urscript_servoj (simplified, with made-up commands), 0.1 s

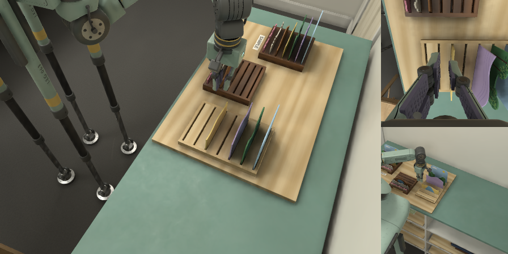R joints -55 109 76 112 67 95 37, 655 -38 161, 0 1 -100, 99 -12 0, 13. Torso joints 619. Base. Camera 763 -621 794, -19 54 -82, 95 33 0
servoj([-0.9542, 1.9044, 1.3342, 1.9500, 1.1768, 1.6593, 0.6428])
rq_move(227)
set_torso([0.619])
set_base([0.000, 0.000, 0.0000])

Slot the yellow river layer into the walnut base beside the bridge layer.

servoj([-0.8144, 1.9162, 1.3807, 1.9214, 1.1852, 1.6210, 0.5462])
